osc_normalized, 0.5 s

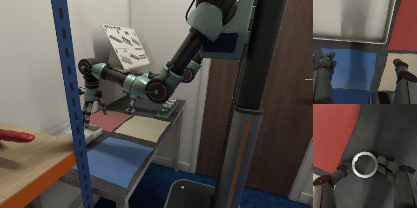R 573 -173 769, 25 6 -97, 34 -94 3, 56, tips 0 -38 146, 12 35 147, -12 36 147. L 544 238 880, 0 0 -100, 0 -100 0, 126, tips 0 75 145, 12 -74 147, -12 -74 147. Base. Camera 58 830 1216, 29 -89 -34, -95 -32 3

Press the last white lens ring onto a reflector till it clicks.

[-0.043, -0.022, 0.007, 0.000, 0.000, 0.000, 0.38, 0.000, 0.032, -0.005, 0.000, -0.021, -0.005, 0.000, -0.021, -0.006, 0.000, 0.000, 0.000, 0.000, 0.000, 0.000, -1.00, 0.000, 0.000, 0.000, 0.000, 0.000, 0.000, 0.000, 0.000, 0.000, 0.000, 0.000, 0.000]
